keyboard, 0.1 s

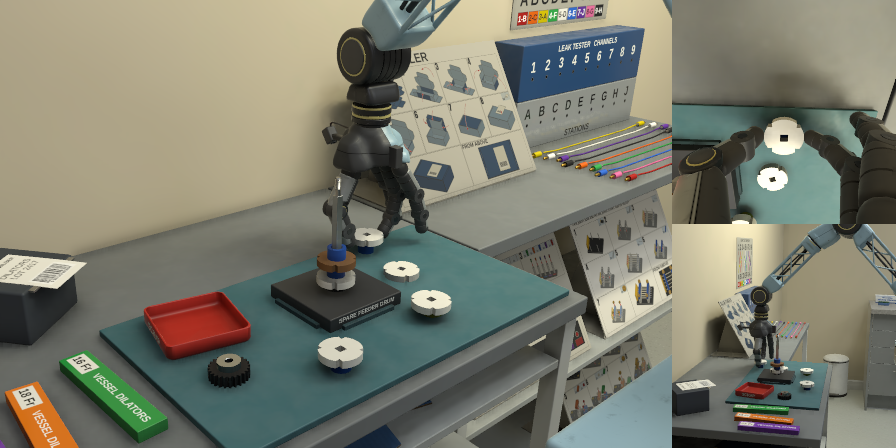R 58 458 1090, 0 100 0, 77 0 64, 52, tips 0 -39 176, 30 94 176, 0 37 178, -30 95 176. Camera 505, 1 38 92, 100 -2 0

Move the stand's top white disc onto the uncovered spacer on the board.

> r11 z8 thumb 0 -1 0 middle 0 1 0
